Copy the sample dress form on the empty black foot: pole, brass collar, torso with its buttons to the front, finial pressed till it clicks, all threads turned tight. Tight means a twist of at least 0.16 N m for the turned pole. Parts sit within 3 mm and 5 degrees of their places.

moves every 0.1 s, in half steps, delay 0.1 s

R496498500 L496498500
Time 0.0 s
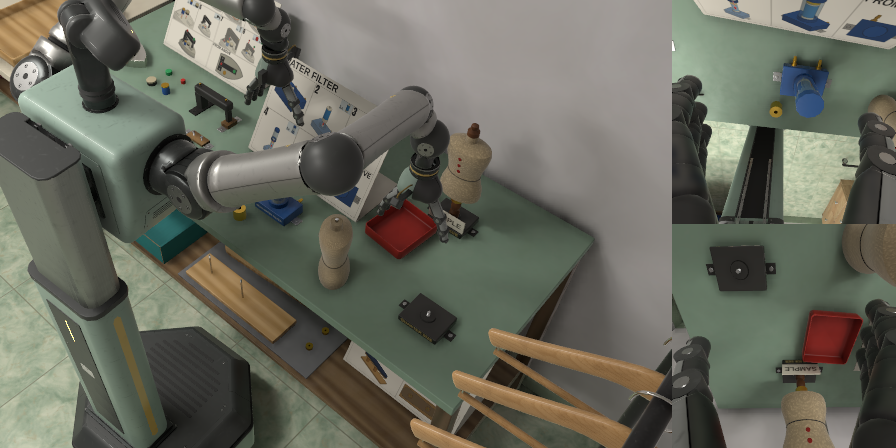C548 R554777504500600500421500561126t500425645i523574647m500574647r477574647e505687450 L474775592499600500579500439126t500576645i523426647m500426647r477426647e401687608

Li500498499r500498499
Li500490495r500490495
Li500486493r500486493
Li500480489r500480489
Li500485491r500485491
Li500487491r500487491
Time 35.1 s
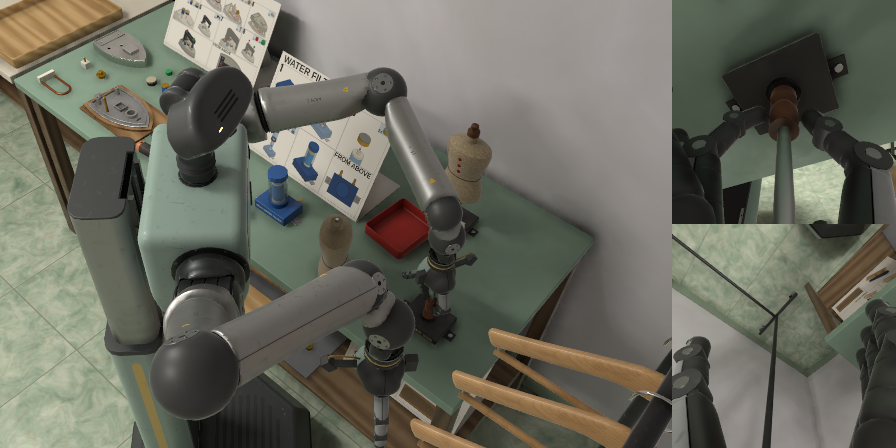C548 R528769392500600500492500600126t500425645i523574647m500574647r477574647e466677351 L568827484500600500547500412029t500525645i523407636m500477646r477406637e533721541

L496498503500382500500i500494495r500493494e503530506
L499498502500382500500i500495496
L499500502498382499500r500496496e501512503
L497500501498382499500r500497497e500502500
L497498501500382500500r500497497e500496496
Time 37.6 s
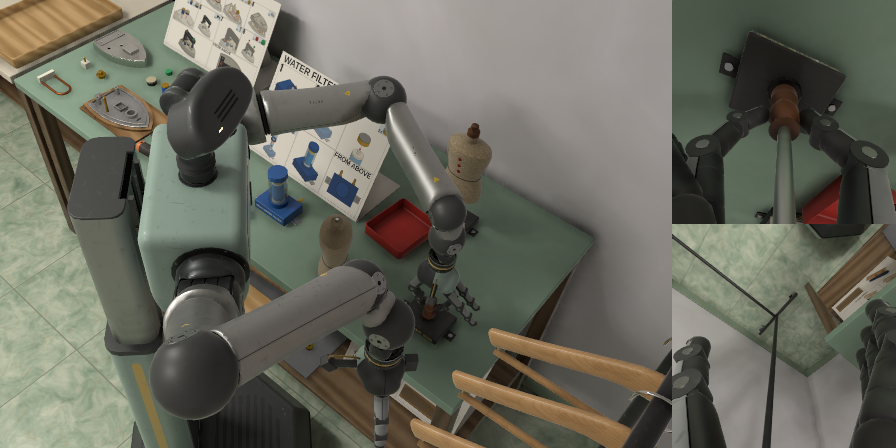C548 R528769392500600500492500600126t500425645i523574647m500574647r477574647e466677351 L568828484500600500408499539023t500521645i523397629m500480647r477401632e533727543

L499498502498528499500t500485494m500521491r500504503
L499498502498554499500t500487495i500506505m500518492r500506505
L499496502501582498500t500484494i500506505m500521491r500506505
L499496502501602498500i500506505m500522491r500507505
L499498502500612500500i500507505r500506504
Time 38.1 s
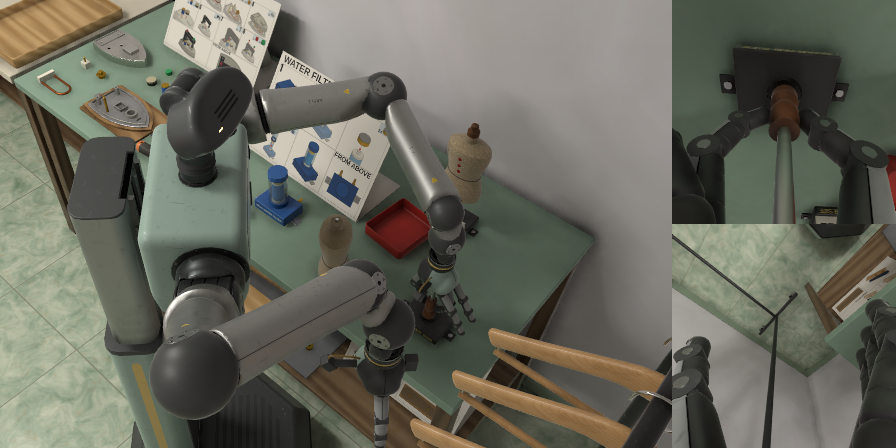C548 R528769392500600500492500600126t500425645i523574647m500574647r477574647e466677351 L568828484500600500431500572020t500520645i523404635m500482646r477405636e533723542

L499496502500616500500r500505504
L499496502500616500500r500506503
L499498502500618500500i500503502e494466478
L497496501500616500500
L497496501500616500500t500486495m500521492r500505502
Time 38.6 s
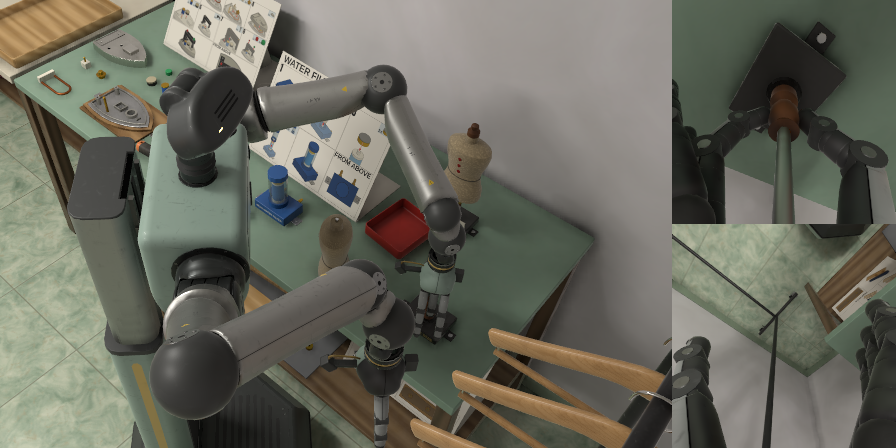C548 R528769392500600500492500600126t500425645i523574647m500574647r477574647e466677351 L568828484500600500531500595020t500520644i523411640m500482646r477415642e532716538

L499498502500616500500r500506503
L499498502500620500500e491468472
L497498501499618497500m500520492r500504502
L497498501499614497500t500487495m500519492e496488486
L497498501500614500500t500488496m500518493e501502498
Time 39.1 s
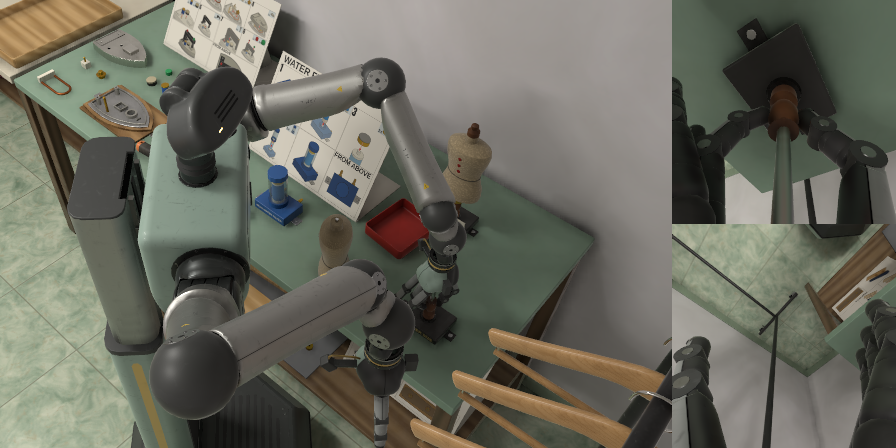C548 R528769392500600500492500600126t500425645i523574647m500574647r477574647e466677351 L568828484500600500599500517020t500519645i523413641m500482646r477421645e530708531

L499498502500612500500e500500496
L499498502500612500500e500500496
L496498503501612498500e502506501
L498498503500612500500m500517493e501504498
L498498503500612500500e499500497
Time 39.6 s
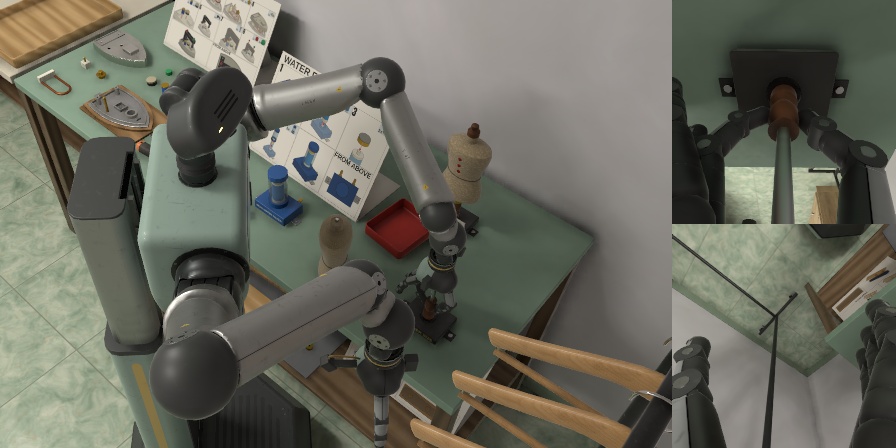C548 R528769392500600500492500600126t500425645i523574647m500574647r477574647e466677351 L568828484500600500563501423020t500520645i523413641m500482646r477422645e530708531

L498498503500612500500e501502498
L498498503500612500500e502504501
L498498503500612500500e502504501
L499498502498612499500e500500496
L499498502498614499500
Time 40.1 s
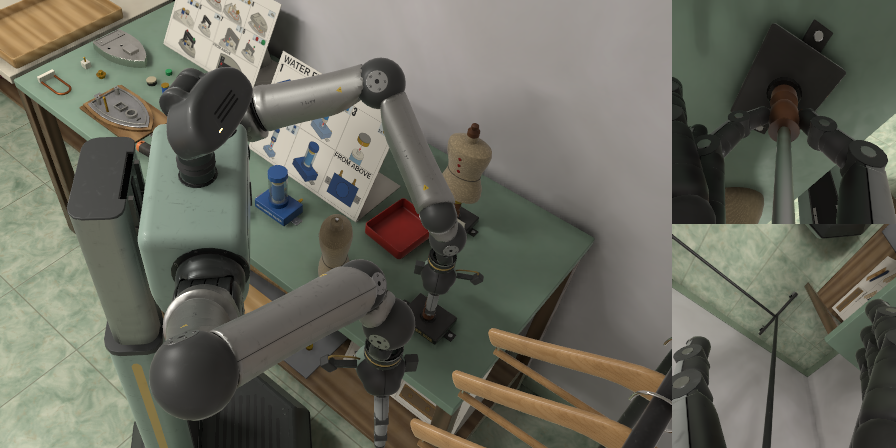C548 R528769392500600500492500600126t500425645i523574647m500574647r477574647e466677351 L568828485499600501465500406020t500520645i523413641m500482646r477422645e530708531

L498498503501590498500
L498498503501546498500
hold
hold
hold
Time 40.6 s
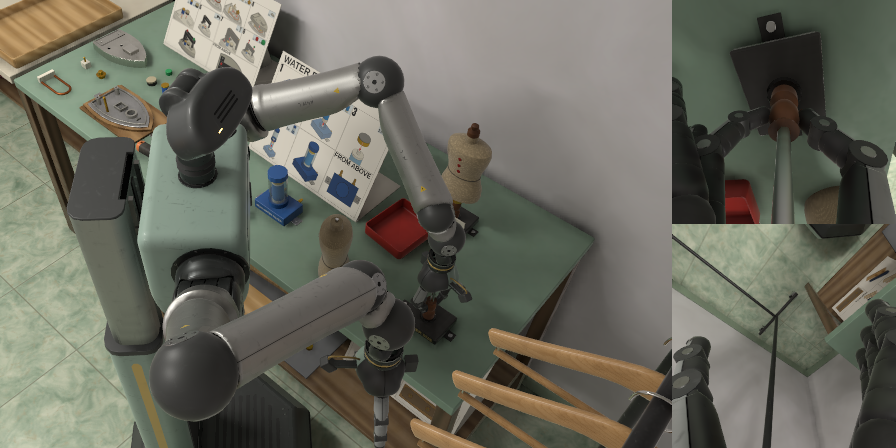C548 R528769392500600500492500600126t500425645i523574647m500574647r477574647e466677351 L568828485500600501416500445020t500520645i523413641m500482646r477422645e529705528

L499498502500498500500t500494498m500509497e504510505
L499498502500494500500t500499500m500501500e506516510
L499498502500484500500t500501500m500499500e507520516
L499498502500472500500
L499498502500446500500t500501500m500499500e511534529
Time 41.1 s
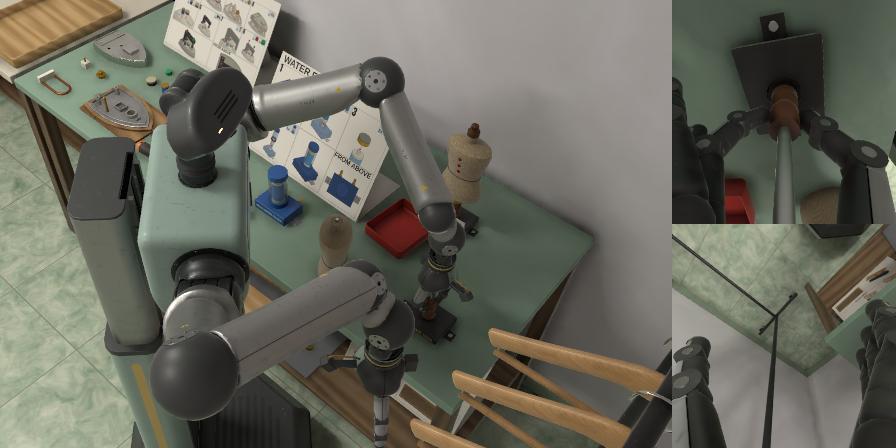C548 R528769392500600500492500600126t500425645i523574647m500574647r477574647e466677351 L568828485500600500418500442022t500521645i523413641m500481646r477422645e529707531

L497498501500420500500m500499500
L498498503500400500500t500502500m500497500
L498498503500390500500t500502499m500498500
L496498503500384500500t500502499
L497500501500384500500
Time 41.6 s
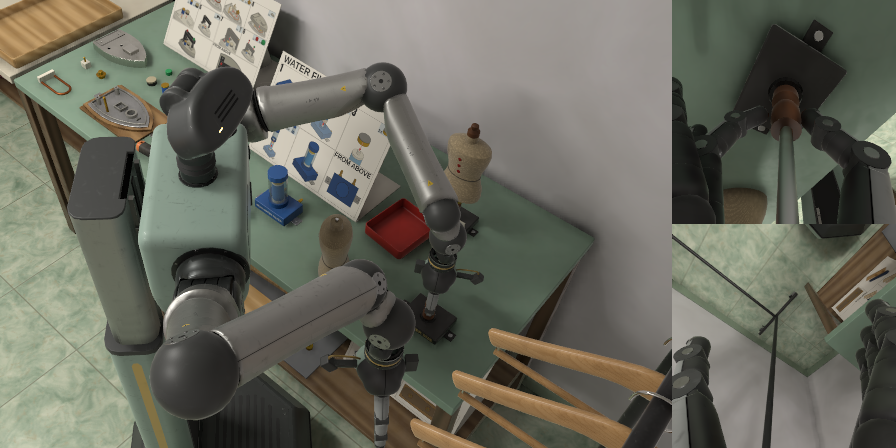C548 R528769392500600500492500600126t500425645i523574647m500574647r477574647e466677351 L568828485499600500483500401028t500524645i523413641m500478646r477422645e532716538

L497500501498384499500i500496497r500493497
L497498501500386500500i500492494m500499500r500485492
L497498501500386500500i500488491r500481488e502520508
L497498501500384500500i500490492r500484489
L497498501500384500500i500492493r500489492
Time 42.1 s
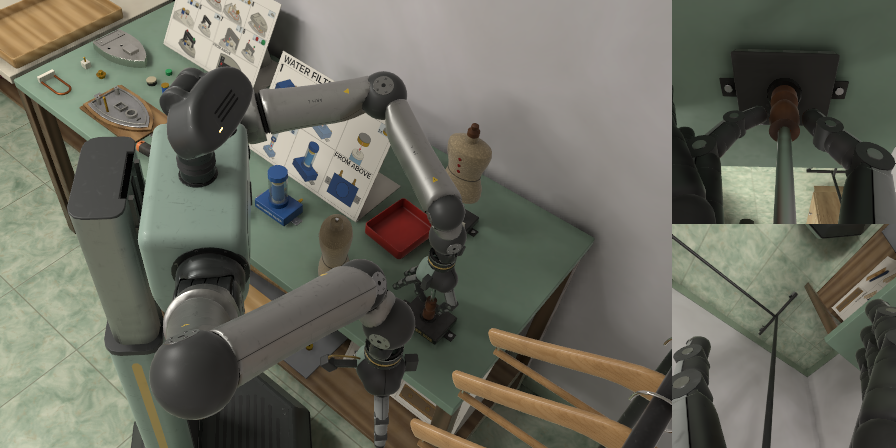C548 R528769392500600500492500600126t500425645i523574647m500574647r477574647e466677351 L568828485500600500579500439030t500525644i523407637m500477646r477410639e533724542

L499498502500384500500i500495496r500493495e502514501
L499500502500384500500e501504498
L499498502500386500500i500498499e501506498
L497498501499384502500r500498498e500498496
L497498501499386502500e500498496
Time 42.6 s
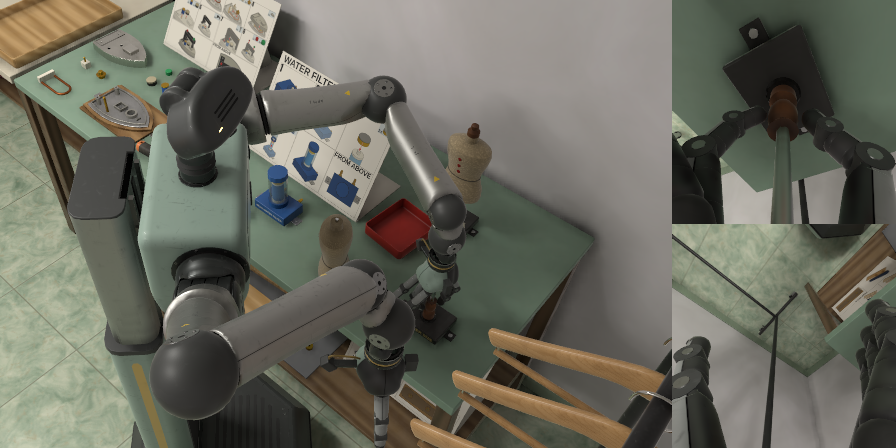C548 R528769392500600500492500600126t500425645i523574647m500574647r477574647e466677351 L568828485500600500591500541030t500525644i523397629m500477646r477399631e533728544

L497498501500386500500i500499499e500498496
L498500503500384500500e500496496
L499498502500384500500e501504498
L497498501500386500500e501502494
L496498503500386500500e501506498
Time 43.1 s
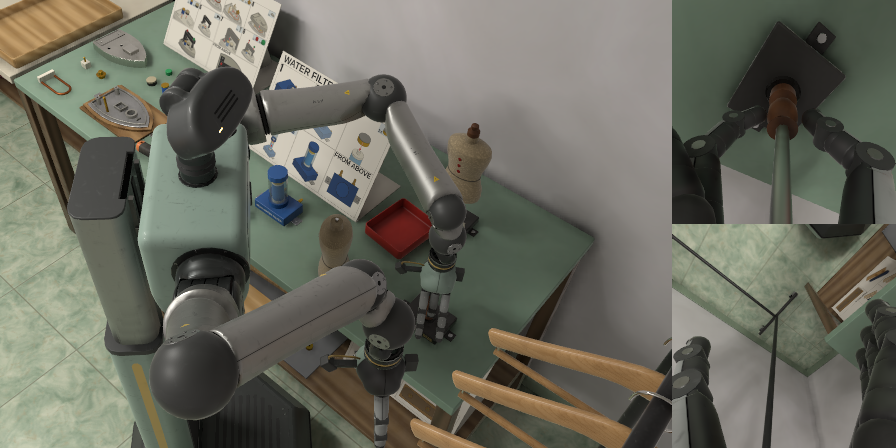C548 R528769392500600500492500600126t500425645i523574647m500574647r477574647e466677351 L568828485500600500506500600030t500525644i523399630m500477646r477399631e533727543

L497498501500386500500e500500500
L498500503499382502500e501506498
L499498502500392500500e500496496
L499498502500432500500
L497498501
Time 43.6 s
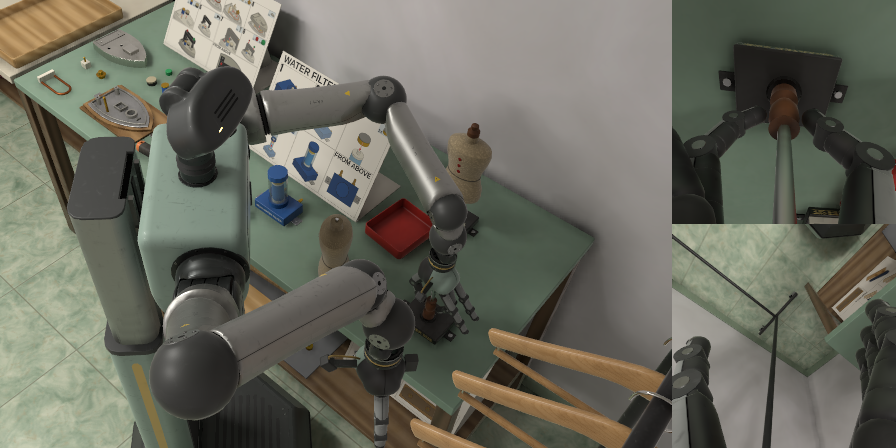C548 R528769392500600500492500600126t500425645i523574647m500574647r477574647e466677351 L568828485499600500417499555030t500525644i523399630m500477646r477399631e533727543

L496498503500496500500
hold
hold
L497498501498502499500t500499500m500501500r500498498
L497498501498504499500t500496500m500504500
L499498502500506500500
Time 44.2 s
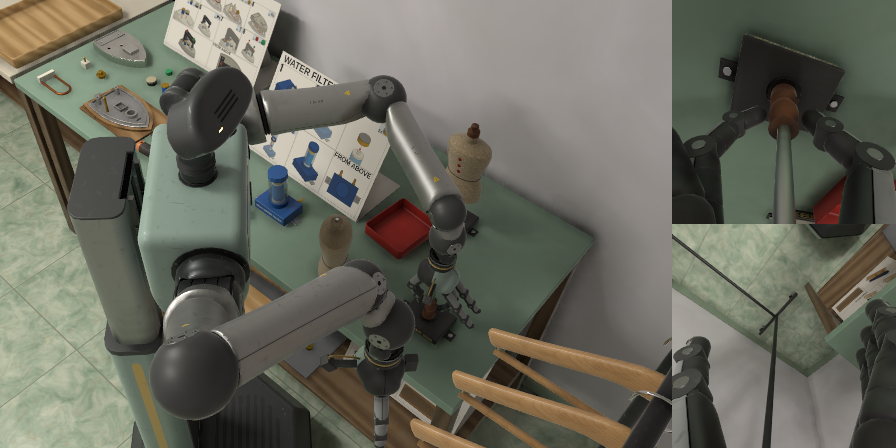C548 R528769392500600500492500600126t500425645i523574647m500574647r477574647e466677351 L568828485499600500411500546030t500525644i523399630m500477646r477399631e533727543

L499500502500508500500t500496500m500504500
L497500501500516500500t500500501m500501500
L497498501500528500500t500491497i500501500m500515494r500499499
L497498501500554500500t500482493i500503503m500528487r500502502e499482490
L497498501500580500500t500478490i500506505m500533483r500505504
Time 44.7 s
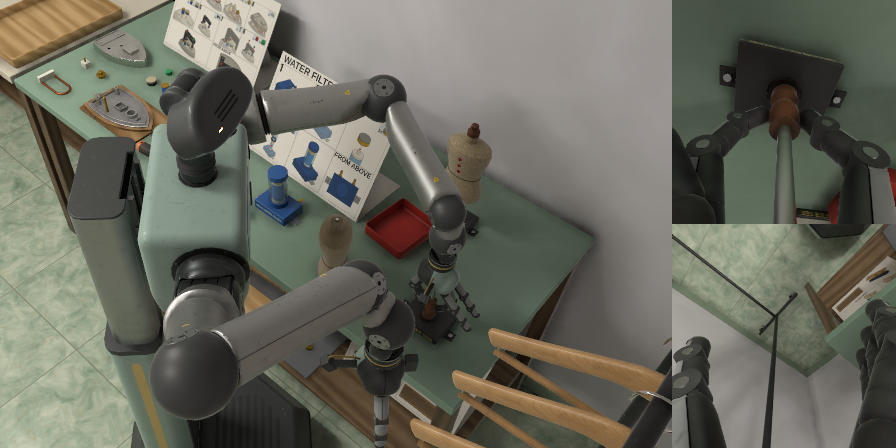C548 R528769392500600500492500600126t500425645i523574647m500574647r477574647e466677351 L568828484499600500416499555024t500522645i523399631m500480647r477400631e533726543

L497498501501600498500t500480491i500506505m500529485r500507505
L496498503499610497500t500480492i500507505m500528487r500507505e496468482
L498496503498614499500t500482493m500527488r500507505
L498498503500616500500i500504502r500507504
L499498502501614498500t500483493m500526488r500507504
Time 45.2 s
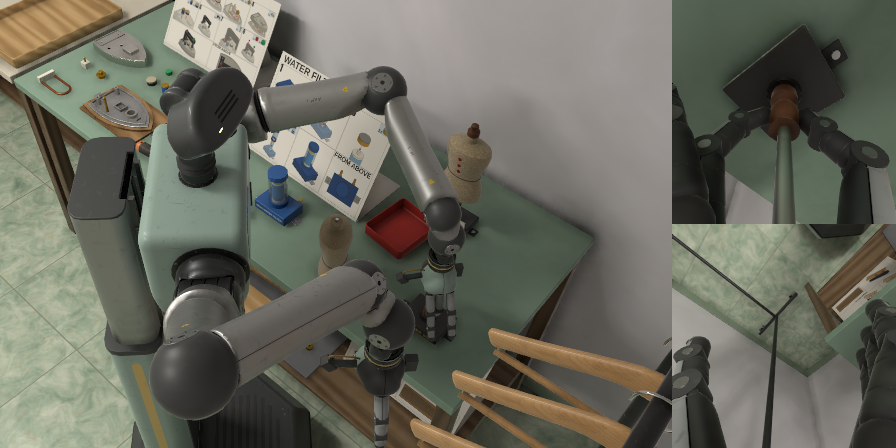C548 R528769392500600500492500600126t500425645i523574647m500574647r477574647e466677351 L568828484500600500485500599019t500520644i523409639m500483646r477408638e532718539

L499498502501614498500t500484494i500498499m500525489e493466475
L498498503501616498500t500485494m500524489r500506503
L498498503501616498500m500524490
L498498503500614500500m500523490r500505502e497490489
L498498503501616498500r500504502e501502498
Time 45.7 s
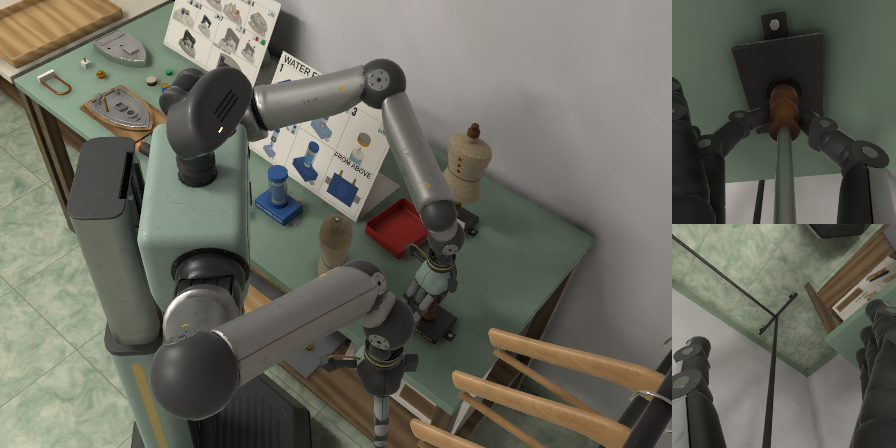C548 R528769392500600500492500600126t500425645i523574647m500574647r477574647e466677351 L568828484500600500586500551020t500520644i523412641m500482646r477418643e530710534

L498498503499616497500e503508504
L499498502499616497500
L499498502501616498500e498496495
L499498502501616498500e503506499
L499498502500614500500e502506505
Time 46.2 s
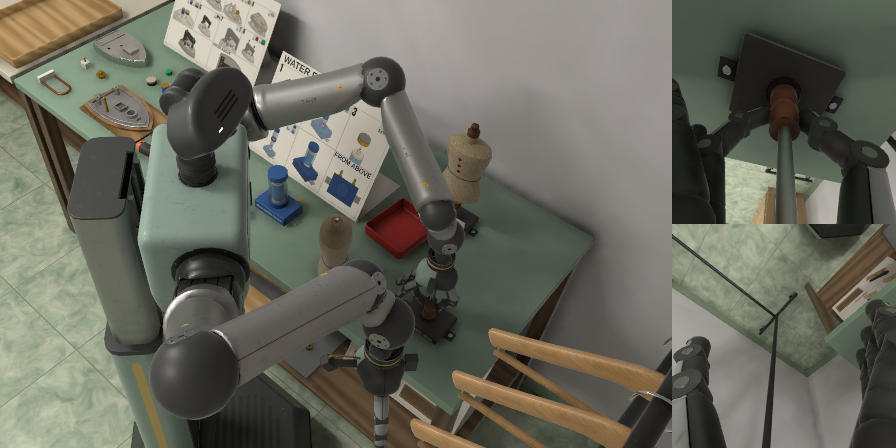C548 R528769392500600500492500600126t500425645i523574647m500574647r477574647e466677351 L568828484500600499585500448020t500520644i523412640m500482646r477422645e530709533

L499498502498616499500e499498497
L499498502499616497500e499500497
L499498502499616497500e501502498
L499498502501614498500e502504501
L499498502500616500500e501502494
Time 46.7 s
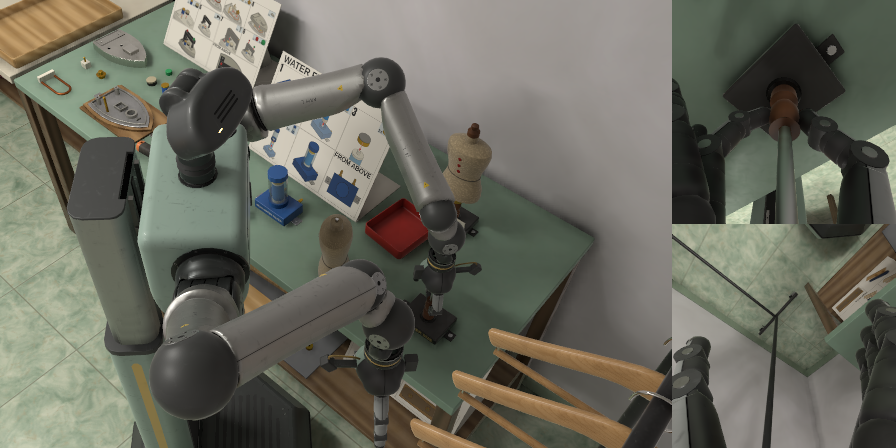C548 R528769392500600500492500600126t500425645i523574647m500574647r477574647e466677351 L568828485500600499495499400020t500520644i523412640m500482646r477422645e530710534

L499498502500616500500t500486495m500522491
L499498502498608499500
L496498503498568499500
L496498503500524500500
L497498501500504500500m500521491
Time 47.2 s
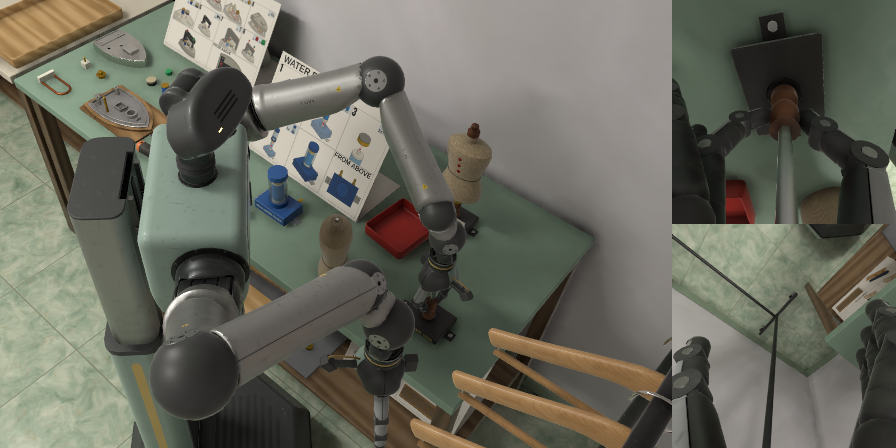C548 R528769392500600500492500600126t500425645i523574647m500574647r477574647e466677351 L568828485499600499417499445020t500520644i523412640m500483646r477422645e529706530

Lm500521492
Lt500489496m500516494
L497498501500498500500t500496499m500506499
L499498502500494500500t500501500m500501500
L499498502500486500500m500499500
L497500501498472499500t500501500e507520520
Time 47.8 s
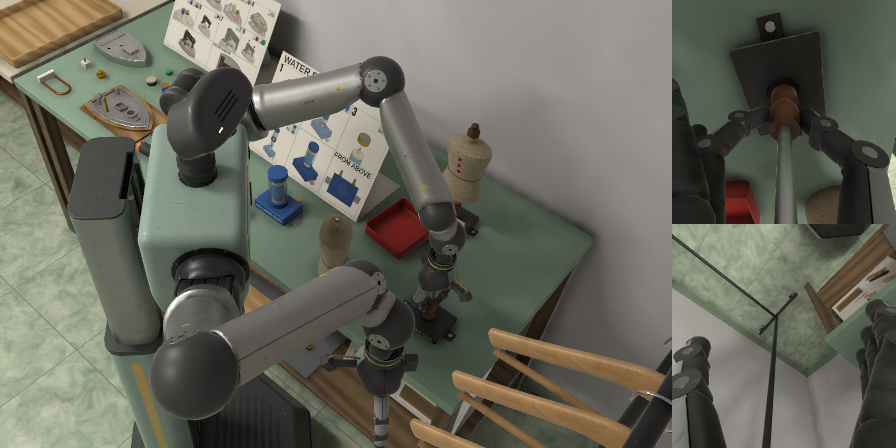C548 R528769392500600500492500600126t500425645i523574647m500574647r477574647e466677351 L568828485499600500417499445022t500521645i523412640m500482647r477422645e529706530

L496500503498448499500t500501500e512536532
L498500503500424500500t500502500m500499500e513548537
L498498503500404500500m500499499
L496498503500392500500
L497498501500390500500
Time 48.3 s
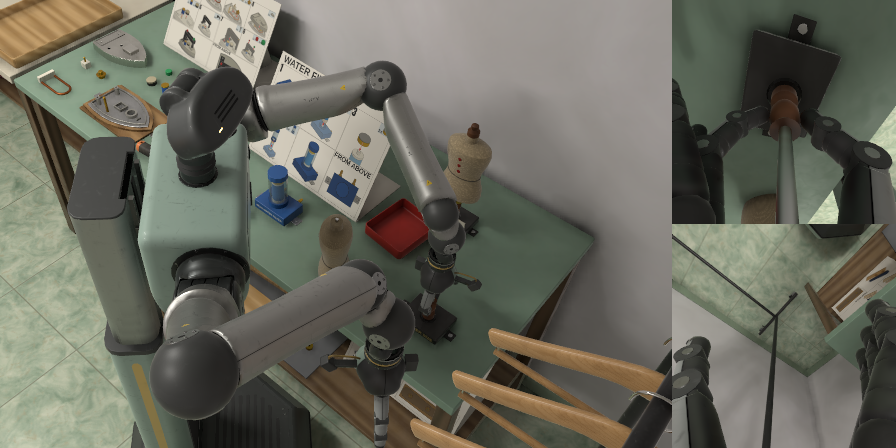C548 R528769392500600500492500600126t500425645i523574647m500574647r477574647e466677351 L568828485500600499459499409026t500523645i523412640m500480646r477422645e532715538

L497498501500388500500i500495496m500498501r500491495
L497498501499388502500i500491493m500498501r500486492
L499500502499390502500t500501500i500492494r500484491
L499500502500390500500r500485490e503522502
L497498501500390500500i500489491m500499500r500489492
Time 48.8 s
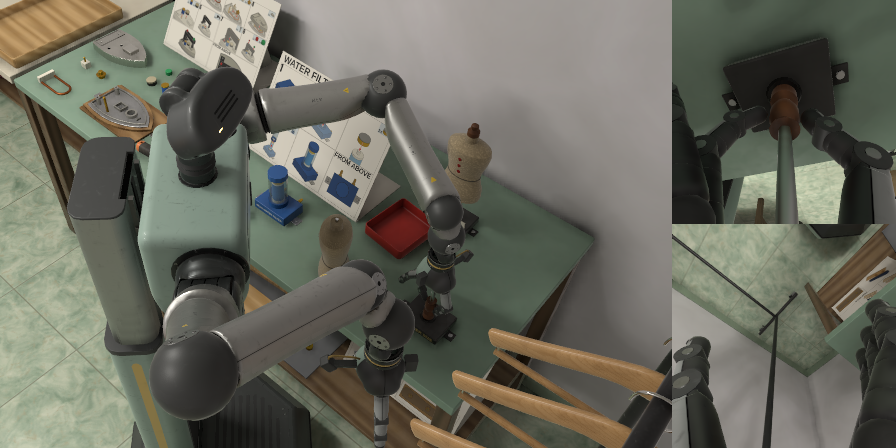C548 R528769392500600500492500600126t500425645i523574647m500574647r477574647e466677351 L568828485500600499549500413029t500524645i523409639m500478647r477412640e533724542

L497498501500388500500
L496498503499388502500i500493494e501510503
L498500503499390502500r500497497
L499498502500390500500e501502494
L497500501500388500500r500498498e500494496
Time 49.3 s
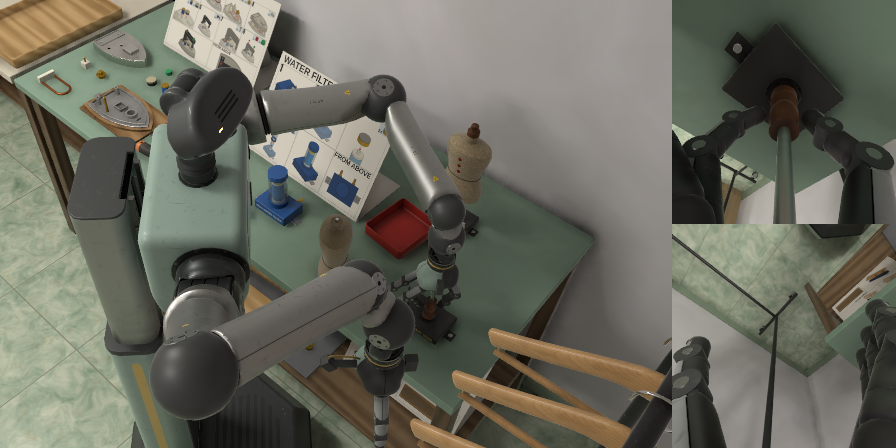C548 R528769392500600500492500600126t500425645i523574647m500574647r477574647e466677351 L568828485500600500600500508030t500525645i523398630m500477647r477399631e533728544

L498496499500388500500r500496497e500496496
L497498501500388500500e501504494
L499498502500388500500r500498498e501506498
L499498502498388499500e500500500
L498498503497390501500e500498496
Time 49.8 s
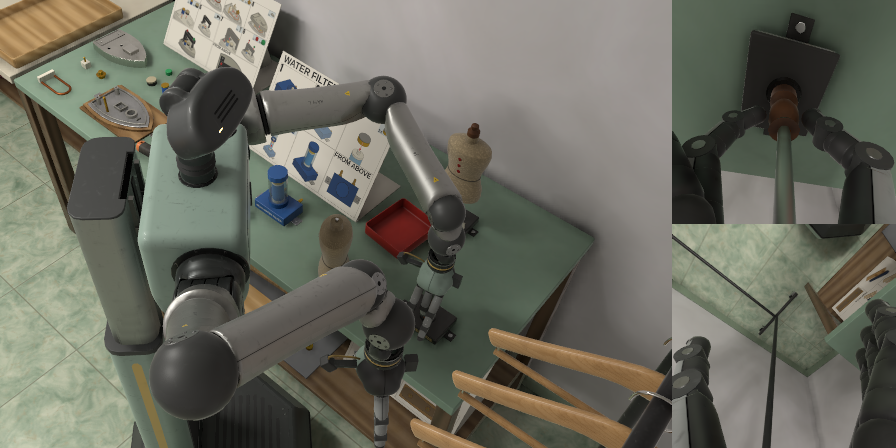C548 R528769392500600500492500600126t500425645i523574647m500574647r477574647e466677351 L568828484500600500543500590030t500525645i523398629m500477647r477397629e533728543

L496498503499390502500e500500500
L497498501500390500500e501502494
L497500501500388500500e501504498
L499498502500388500500e500496496
L499498502500390500500
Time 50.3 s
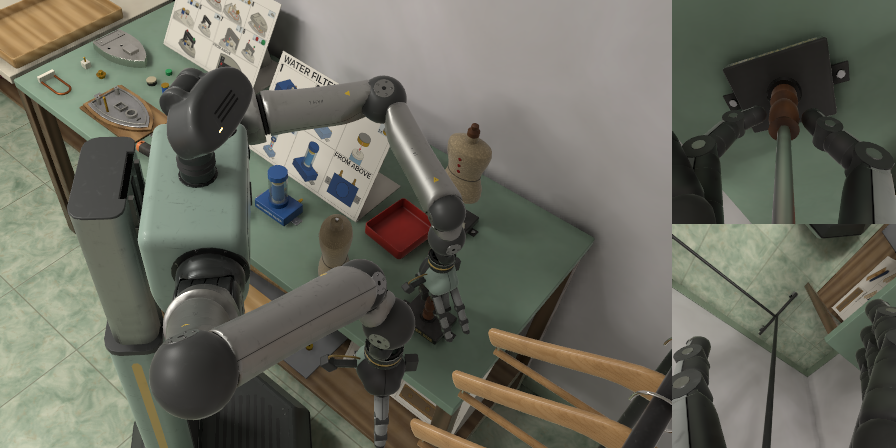C548 R528769392500600500492500600126t500425645i523574647m500574647r477574647e466677351 L568828484500600500444500583030t500525645i523398629m500477647r477397629e533727543

L497498501498396499500e501514507
L496500503498436499500
L496500503500478500500
L497498501500496500500
hold
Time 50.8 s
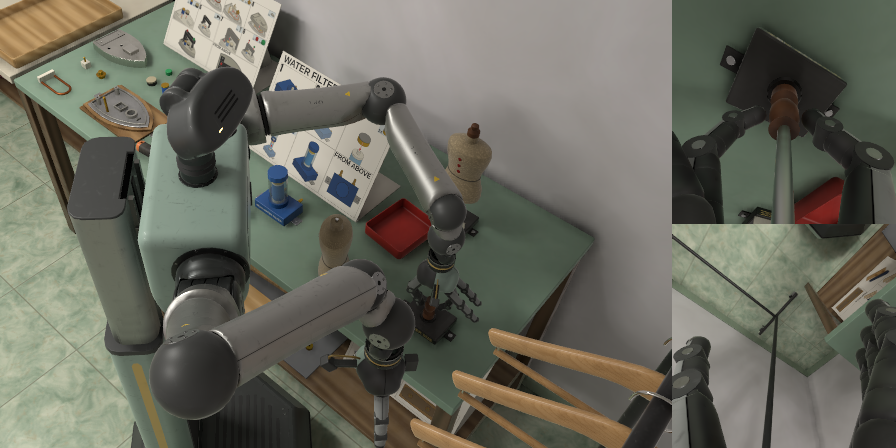C548 R528769392500600500492500600126t500425645i523574647m500574647r477574647e466677351 L568828485500600500404500527030t500525645i523398629m500477647r477397629e533729544

L499498502
Lt500498500m500502500
L498498503500502500500t500495500m500505500
L499498502500504500500
L499498502500506500500t500495500m500505500
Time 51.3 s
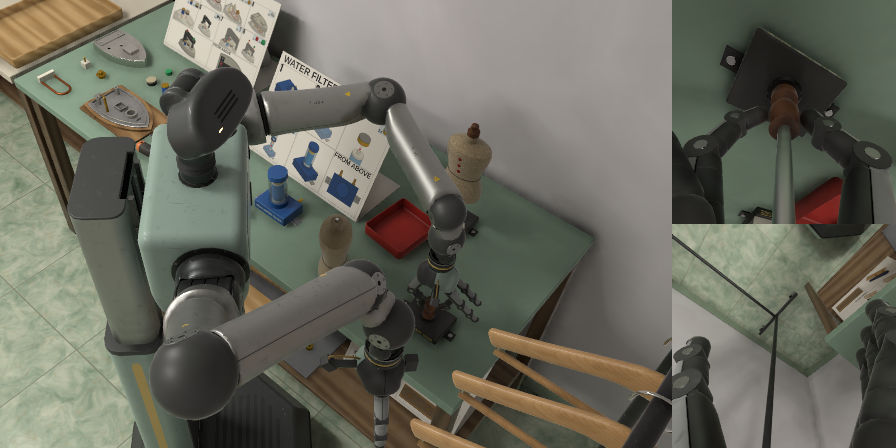C548 R528769392500600500492500600126t500425645i523574647m500574647r477574647e466677351 L568828485500600500404500527025t500522645i523398629m500479647r477397629e533729544

L497500501500508500500t500501500m500505500
L497500501500516500500t500495498m500508497r500501501
L499500502500528500500t500484494i500503502m500523490r500505504
L498498503500554500500t500474488i500506505m500536480r500506505
L496498503500580500500t500472486i500506505m500538477r500506505
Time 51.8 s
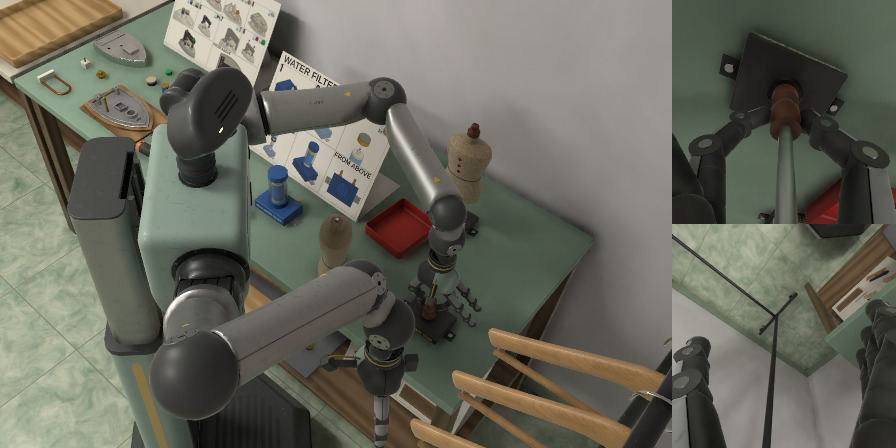C548 R528769392500600500492500600126t500425645i523574647m500574647r477574647e466677351 L568828484500600500410500544020t500521645i523400631m500483646r477400631e533728543

L496498503500598500500i500506505m500539477r500506505e498474492
L498496503500608500500t500473487i500506505r500506505
L498496503500614500500i500507505r500507505e497470485
L498496503500614500500i500506504r500507504
L498498503500616500500e496466479
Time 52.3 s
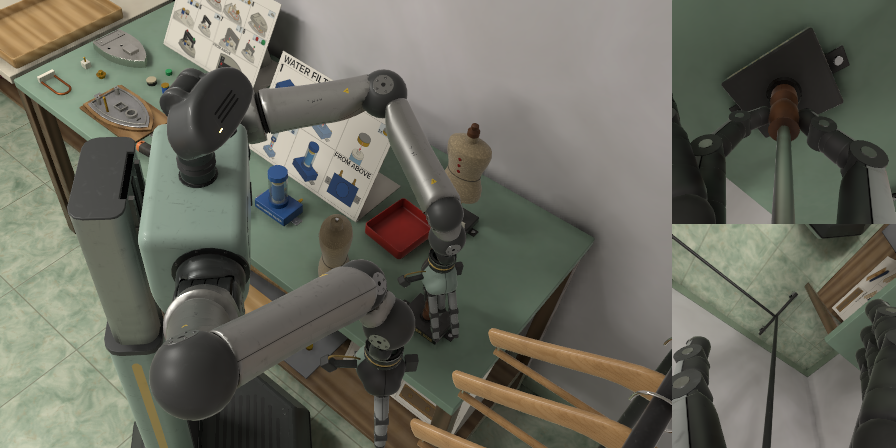C548 R528769392500600500492500600126t500425645i523574647m500574647r477574647e466677351 L568828484500600500486500599019t500519644i523409638m500483646r477409639e533722541

L498496503500616500500i500504502r500505503
L498496503501614498500i500504502r500507504
L498498503501614498500i500505503r500507504e492466473
L498498503500614500500i500505503r500504502e493472475
L498496503500616500500r500503501e496486486
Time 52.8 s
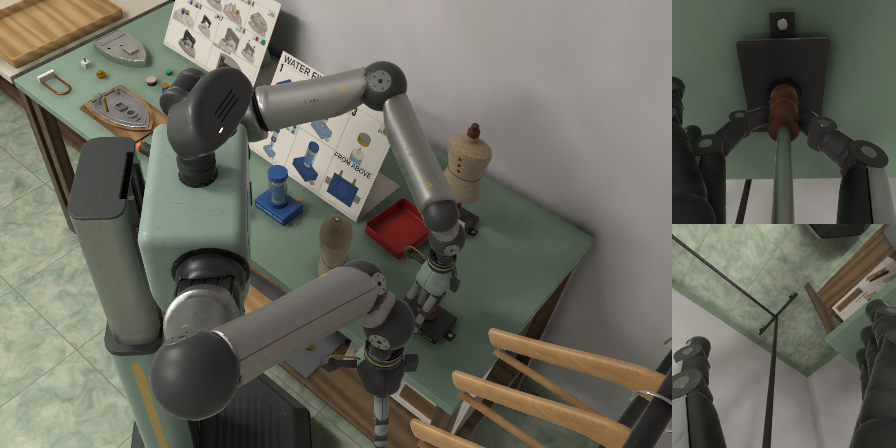C548 R528769392500600500492500600126t500425645i523574647m500574647r477574647e466677351 L568828484499600500580501560019t500519644i523416642m500483646r477419644e531713536

L498498503501614498500e500500496
L498498503501614498500i500501500r500502501e502506501
L498496503500616500500e502506501
L500498504500614500500e499500497
L500498504499614497500i500502501r500501500e500500500
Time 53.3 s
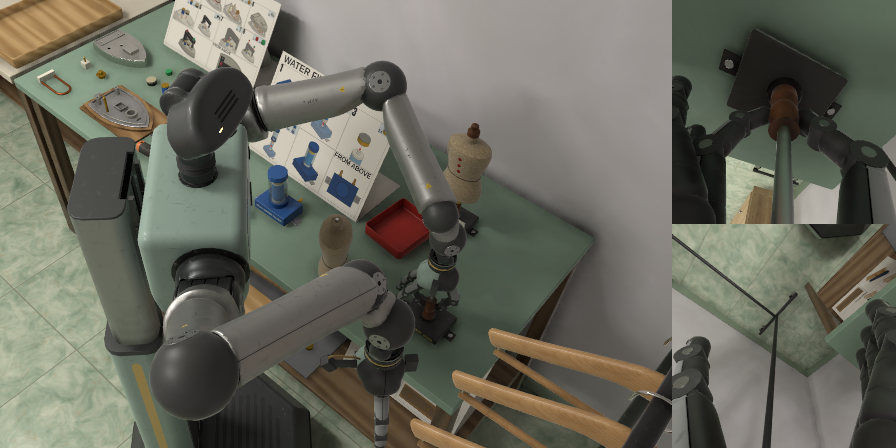C548 R528769392500600500492500600126t500425645i523574647m500574647r477574647e466677351 L568828484499600500595501468019t500519644i523419644m500483646r477421645e531712534

L500496504499608497500e500500500
L500498504501582498500e502506501
L500498504501554498500e503512506
L500496504500540500500e503512511
L500498504500536500500
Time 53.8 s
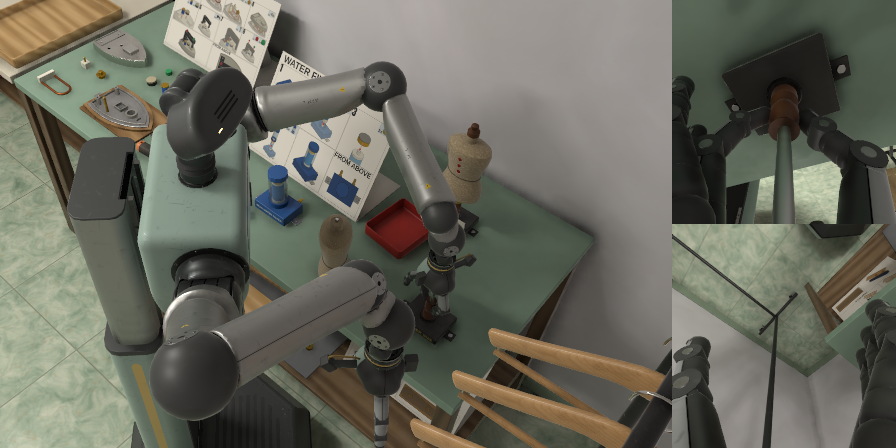C548 R528769392500600500492500600126t500425645i523574647m500574647r477574647e466677351 L568828484499600501539501408019t500519644i523421645m500483646r477422645e531713535

L500498504498536499500e502506501
L500496504498536499500e502510508
L500496504500534500500
L500498504501534498500
L500498504499526497500
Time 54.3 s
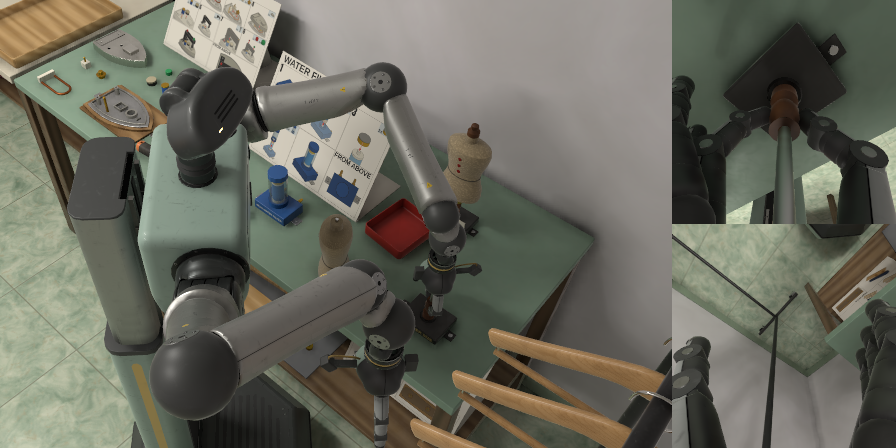C548 R528769392500600500492500600126t500425645i523574647m500574647r477574647e466677351 L568828485499600500506500400019t500519644i523421645m500483646r477422645e531714536

L497498501500490500500
hold
hold
hold
hold
L499498502500514500500
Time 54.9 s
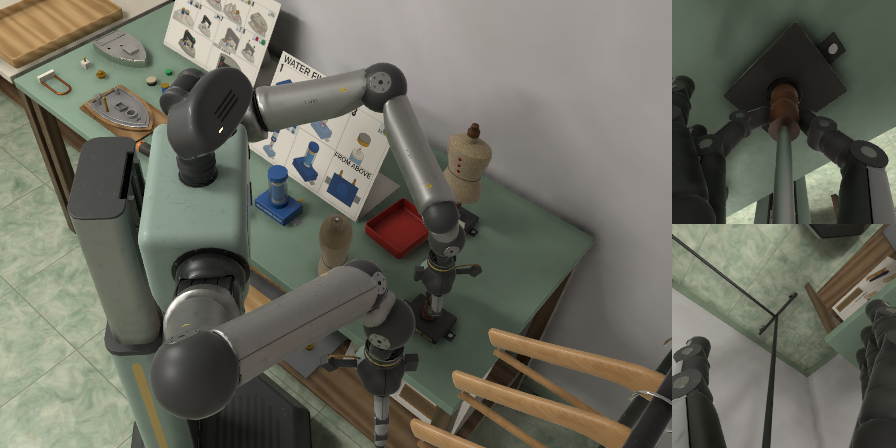C548 R528769392500600500492500600126t500425645i523574647m500574647r477574647e466677351 L568828485499600501503501400019t500519644i523421645m500483646r477422645e531714535

L499498502500528500500
L499498502498522499500
hold
hold
L499498502500502500500t500480491i500501500m500531484
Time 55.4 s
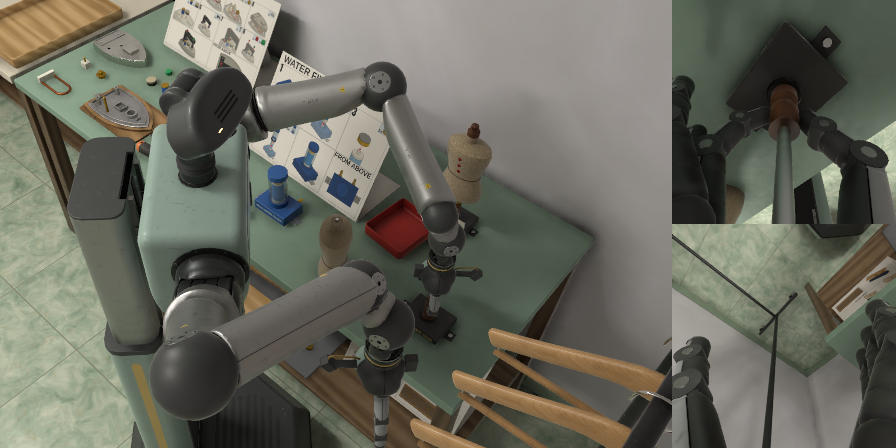C548 R528769392500600500492500600126t500425645i523574647m500574647r477574647e466677351 L568828485499600501490501400019t500519644i523421645m500483646r477422645e531713535

Lt500493498i500501500m500511496
Lt500501500i500499500m500500501
Li500499500m500499500
Lt500501500
Lm500500499
L496498503t500502500m500498500
Lt500507500i500493496m500493500r500492496
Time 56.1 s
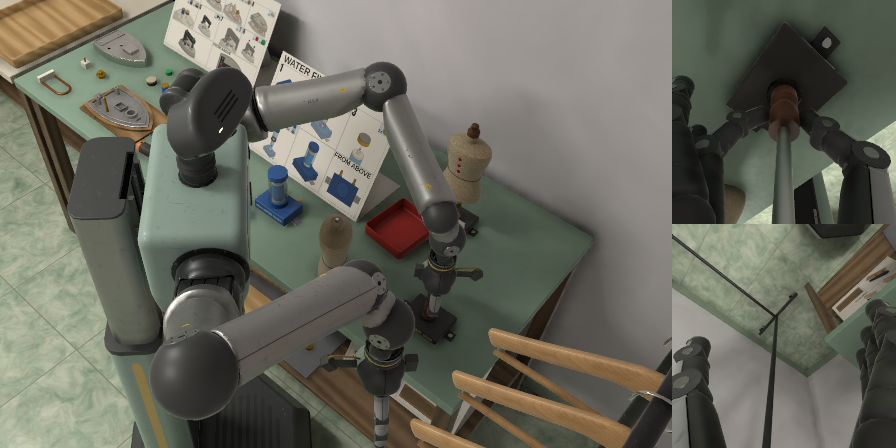C548 R528769392500600500492500600126t500425645i523574647m500574647r477574647e466677351 L568828484499600501489501401024t500522645i523421645m500480647r477422645e531713535

Lt500510500i500487492m500492500r500484491
Lt500507500i500483489m500494500r500483490
Lt500503500i500487491r500485490
Li500489492r500490493
L497496501i500493494r500493495
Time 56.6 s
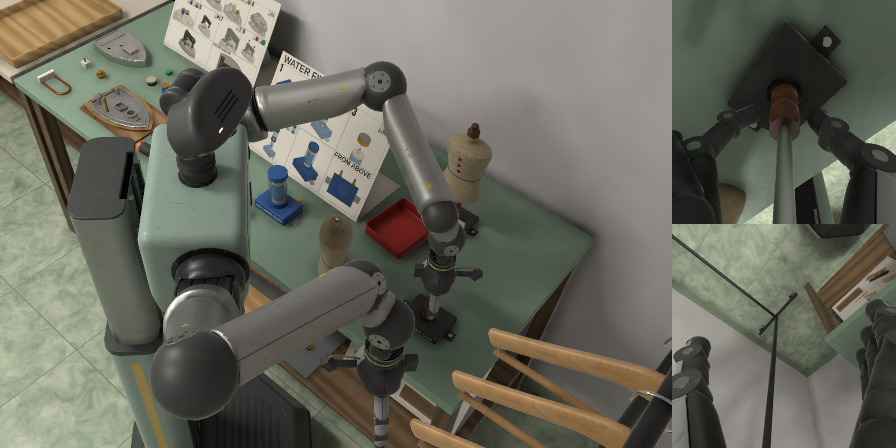C548 R528769392500600500492500600126t500425645i523574647m500574647r477574647e466677351 L568828485499600501489501401040t500530645i523404634m500472647r477403634e531713535

L497478501i500495496
L497458501
L499448502r500498498
L498446503
L496448503
